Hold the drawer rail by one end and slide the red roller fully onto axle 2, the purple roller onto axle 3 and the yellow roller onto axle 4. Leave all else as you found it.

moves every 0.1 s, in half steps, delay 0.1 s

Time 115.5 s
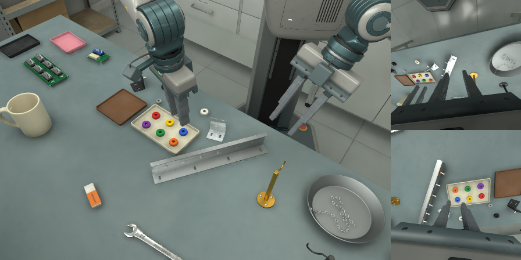C549 R492635381509599507443499582033e450546449 L552626365458590487566520428042e664572371

R445512565501474498500 L487530522472534520500
R448520564501476498500 L489530522472534520500
R451526559503478499500 L489530522472534520500
R458534552503480499500 L492532521471530518500
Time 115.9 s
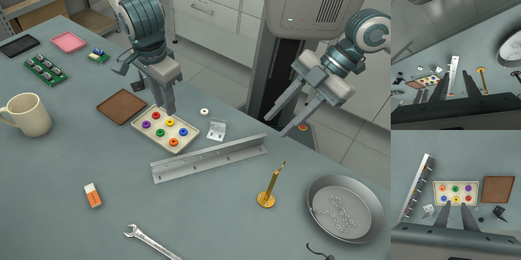C549 R482638392509599508431500572033e441554462 L549632368444581482547513413042e671582371

R465536544503482499500 L494532522471528518500
R472534535501486498500 L497530521473524514500
R479530527501490498500 L498524520478520513500
R487520518500494500500 L499516513486512508500
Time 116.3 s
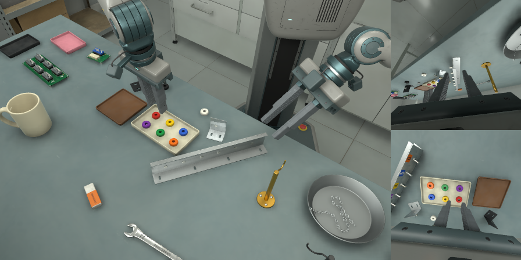C549 R477643398509599510425500566033e438559467 L548637371435573479534503406042e675589371

L500508507492506505500
hold
hold
hold
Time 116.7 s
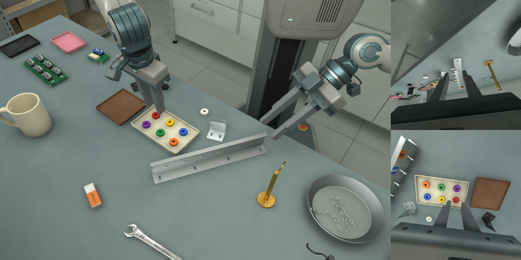C549 R476645399509599510424500565033e437561469 L548638372432571479530500405042e677593372

hold
hold
L503498502
L505496503
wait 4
